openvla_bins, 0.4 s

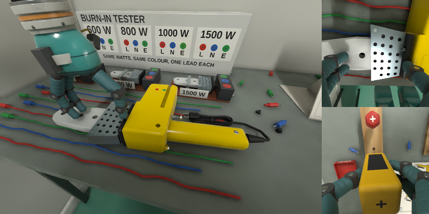R 745 -28 34, -5 75 66, -97 -20 16, 35, tips 0 -24 143, 12 28 146, -12 28 147. L -131 8 261, 8 77 63, 98 6 -19, 90, tips 0 55 145, 12 -53 147, -12 -53 147. Base. Head 14 40. Camera 244, 0 -77 -64

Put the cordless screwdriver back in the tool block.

128 132 132 128 128 128 40 128 128 128 128 128 128 128 128 128 128 128 128 128 128 128 151 128 128 128 128 128 128 128 128 128 128 128 128 128 128
